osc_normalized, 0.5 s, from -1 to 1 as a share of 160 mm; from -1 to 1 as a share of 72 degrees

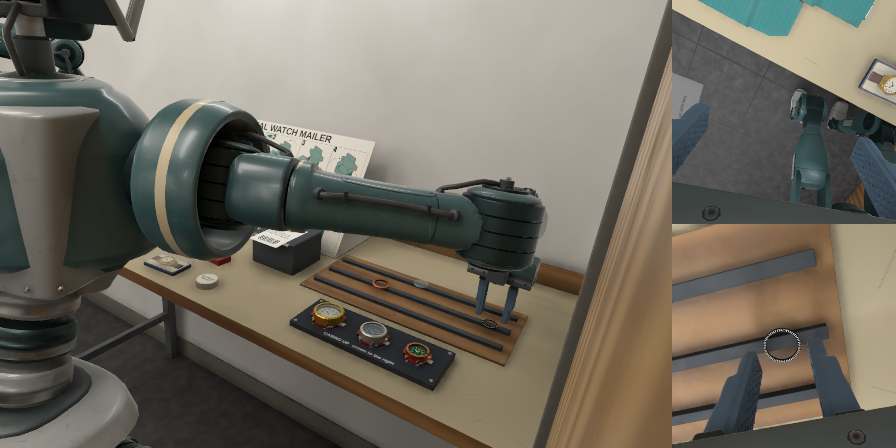R 406 -573 43, 0 0 -100, -26 -97 0, 37. L 342 293 224, 0 0 -100, 0 -100 0, 110. Base. Camera -388 -502 486, 89 27 -37, 32 -95 7

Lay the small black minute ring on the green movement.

[0.007, 0.000, -0.100, 0.000, 0.000, 0.000, 0.33, 0.000, 0.000, 0.000, 0.000, 0.000, 0.000, -1.00, 0.000, 0.000, 0.000]
